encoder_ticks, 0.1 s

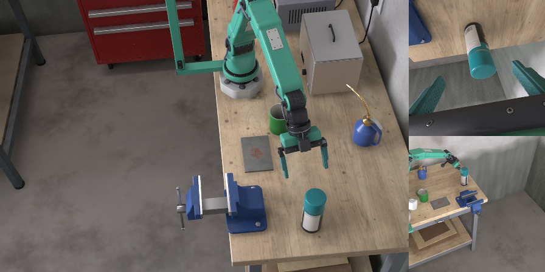R joints -14 22 92 36 6, 573 138 223, 49 12 -86, -14 99 6, 110. Camera 1437 -114 1564, -61 -2 -80, 6 100 -7
1894,2301,3090,2452,2119,110

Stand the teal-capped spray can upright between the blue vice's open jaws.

1891,2331,3077,2431,2049,110
